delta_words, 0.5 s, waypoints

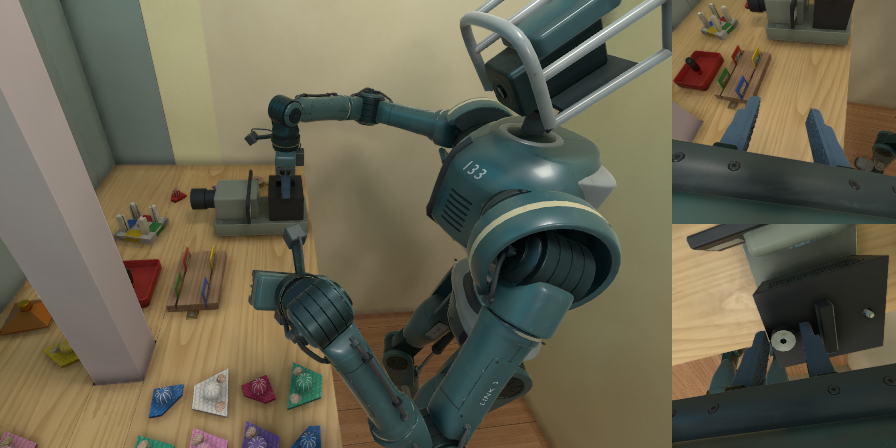R -97 485 791, -1 100 1, -10 -1 100, 34. L -72 432 417, -37 54 76, 93 28 25, 50. Base. Camera 1547, 4 60 80, 100 -7 0

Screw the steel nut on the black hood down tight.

R down 1 ccw 29 close 21 L right 0 B500500500
